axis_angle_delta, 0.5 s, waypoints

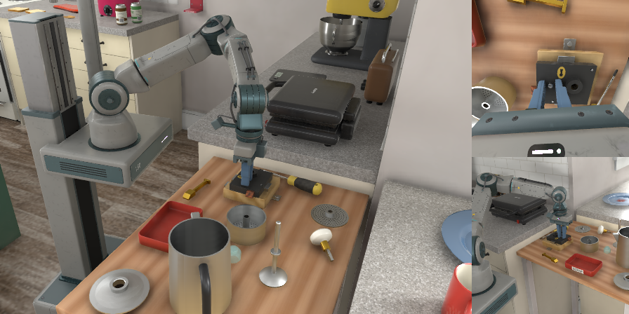R 536 -149 904, 0 0 -100, 4 100 0, 18. Base. Camera 737 -1060 1493, -22 84 -49, 96 26 3

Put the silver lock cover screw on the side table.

position: 0.0 0.0 0.0; rotation: 0.01 0.01 1.00 17.2; gripper: 0.0
base: 0.0 0.0 0.0
